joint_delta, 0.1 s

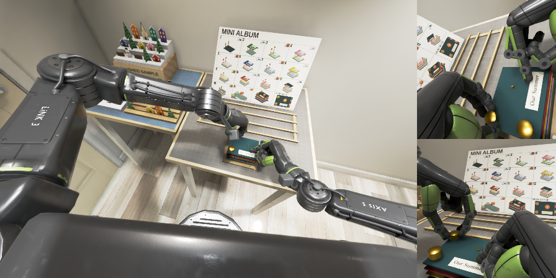R joints 28 69 -78 135 -41 -42 139, 377 -134 64, 38 65 -66, 92 -17 37, 0, tips 21 44 80, 18 42 123, 6 44 74, -10 40 66, -22 39 60. L joints 90 20 -106 105 61 -44 41, 429 -63 74, 0 1 -100, -54 84 1, 14, tips 17 -33 124, 24 -62 125, 6 -61 124, -9 -40 59, -21 -40 53. Torso joints 398. Base. Head 5 57. Camera 90 5 554, 55 5 -83, 9 -100 0

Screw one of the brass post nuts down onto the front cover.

R500498499496501500498500t500500500i498500499m500500500r500500500l500500500 L512503486445696575201486t498490497i499503499m500503499r500499499l500499499 B500500500
